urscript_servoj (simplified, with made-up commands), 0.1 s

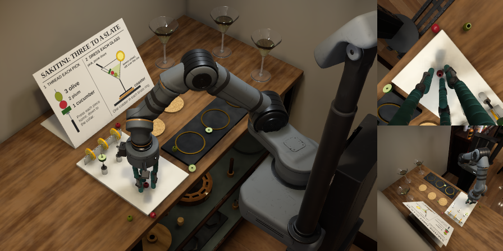R joints 17 -66 40 103 -11 43 38, 458 237 28, -1 0 -100, 0 100 0, 34. Torso joints 816. Camera -268 945 1369, 42 -54 -73, -78 -62 1
servoj([0.3004, -1.1505, 0.7055, 1.8003, -0.1903, 0.7482, 0.6546])
rq_move(188)
set_torso([0.816])

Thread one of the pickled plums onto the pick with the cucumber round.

servoj([0.3017, -1.1516, 0.7041, 1.8019, -0.1897, 0.7472, 0.6547])
rq_move(226)
